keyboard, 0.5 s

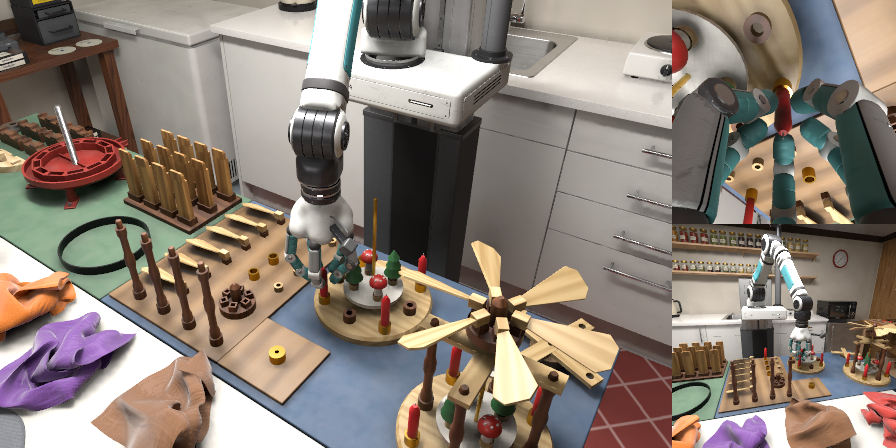R -33 581 699, -1 100 0, -87 -1 50, 27, tips 0 -21 146, 21 -6 147, 13 17 147, -13 17 147, -21 -7 147. Base. Camera 1509, -1 57 82, 100 2 0

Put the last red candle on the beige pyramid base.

> a9 r36 w54 q15
